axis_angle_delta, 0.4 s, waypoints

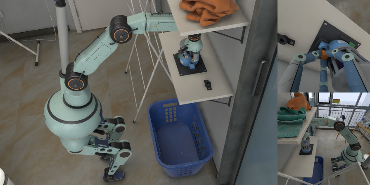R 579 -59 83, 2 8 -100, 7 99 8, 12, tips 0 -13 146, 13 8 146, -12 7 146. Base. Camera 134 -1226 1245, 8 66 -75, 97 -21 -9

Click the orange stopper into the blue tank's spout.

position: -0.2 0.1 -0.7; rotation: 0.59 0.81 -0.01 1.1; gripper: 0.0; thumb: 0.0 2.0 -1.1; index: -2.4 -1.5 -1.7; middle: 2.3 -1.4 -1.6
base: 0.0 0.0 0.0
